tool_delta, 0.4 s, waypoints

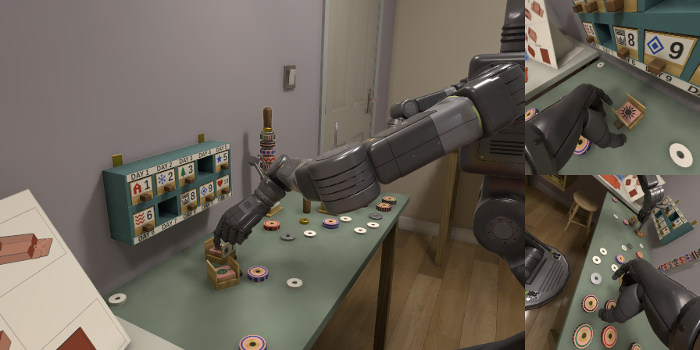R 411 367 1219, 0 100 0, -73 1 -69, 45, tips 15 6 124, 15 88 125, 6 44 74, -10 40 66, -21 39 59. L -82 436 882, -23 93 29, 79 0 62, 44, tips 14 -6 124, 14 -87 125, 6 -43 74, -10 -40 66, -21 -39 59. Base. Camera 499, 0 29 96, 100 1 0

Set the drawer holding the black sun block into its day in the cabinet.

R500500500500500500501t500500500i500500500m500500500r500500500l500500500 L497501505517513463501t500500500i500500500m500500500l500500500 B500500500
